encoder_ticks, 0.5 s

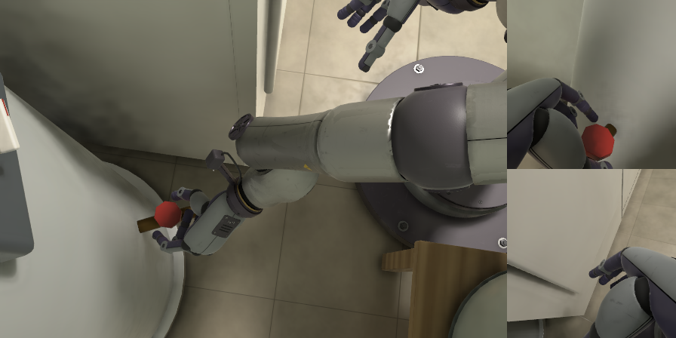R joints -40 85 120 58 -51 94, 374 -14 589, 59 45 -68, 6 -86 -51, 106, tips 16 -12 136, 28 115 137, 5 116 138, -18 116 134. L joints 9 111 40 43 -40 23, 661 232 398, 68 -26 -69, -28 -96 9, 31, tips 16 -15 137, 26 -88 138, 5 -36 98, -11 -30 88. Camera 515 331 1210, 1 -23 -97, -100 -3 0
1595,3016,3415,2709,1464,3114,106,16,-12,136,28,115,137,5,116,138,-18,116,134,2148,3315,2505,2534,1589,2314,31,16,-15,137,26,-88,138,5,-36,98,-11,-30,88

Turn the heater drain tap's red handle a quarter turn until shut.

1595,3016,3416,2708,1463,3115,106,16,-12,136,28,115,137,6,116,138,-18,116,134,2121,3355,2391,2730,1561,2208,31,16,-15,137,26,-88,138,5,-36,99,-11,-30,87
